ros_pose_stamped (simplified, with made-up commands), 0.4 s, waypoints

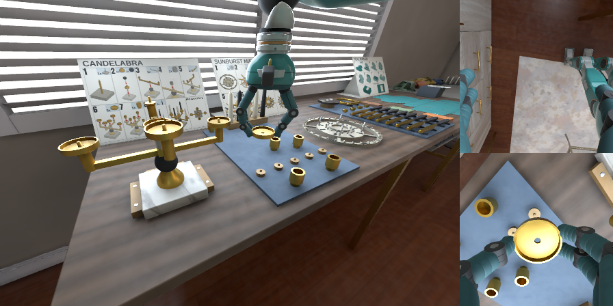R 434 -312 133, 0 0 -100, 71 70 0, 43, tips 0 -30 145, 12 30 146, -12 30 146. L 221 468 396, 0 0 -100, 0 -100 0, 126, tips 0 75 145, 12 -74 147, -12 -74 147. Base. Head -34 30. Camera 182 -51 276, 72 -48 -50, -56 -83 0
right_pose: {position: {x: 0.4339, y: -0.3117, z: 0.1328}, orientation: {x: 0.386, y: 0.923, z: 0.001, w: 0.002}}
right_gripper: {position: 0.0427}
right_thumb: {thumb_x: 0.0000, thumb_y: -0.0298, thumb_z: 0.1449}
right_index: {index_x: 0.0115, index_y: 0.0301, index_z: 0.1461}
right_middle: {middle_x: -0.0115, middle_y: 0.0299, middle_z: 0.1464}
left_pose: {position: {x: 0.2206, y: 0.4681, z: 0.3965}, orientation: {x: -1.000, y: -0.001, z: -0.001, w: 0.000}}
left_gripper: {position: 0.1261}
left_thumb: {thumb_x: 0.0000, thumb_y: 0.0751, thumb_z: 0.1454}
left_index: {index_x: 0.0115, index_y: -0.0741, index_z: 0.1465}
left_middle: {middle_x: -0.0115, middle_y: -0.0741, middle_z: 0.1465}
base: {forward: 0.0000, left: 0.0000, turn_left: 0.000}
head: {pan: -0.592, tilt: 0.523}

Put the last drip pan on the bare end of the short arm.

right_pose: {position: {x: 0.4895, y: -0.2648, z: 0.1928}, orientation: {x: 0.386, y: 0.923, z: 0.004, w: -0.001}}
right_gripper: {position: 0.0283}
right_thumb: {thumb_x: 0.0000, thumb_y: -0.0092, thumb_z: 0.1388}
right_index: {index_x: 0.0115, index_y: 0.0133, index_z: 0.1420}
right_middle: {middle_x: -0.0115, middle_y: 0.0121, middle_z: 0.1422}
left_pose: {position: {x: 0.2210, y: 0.4677, z: 0.3959}, orientation: {x: -1.000, y: 0.000, z: 0.000, w: 0.000}}
base: {forward: 0.0000, left: -0.0002, turn_left: 0.000}
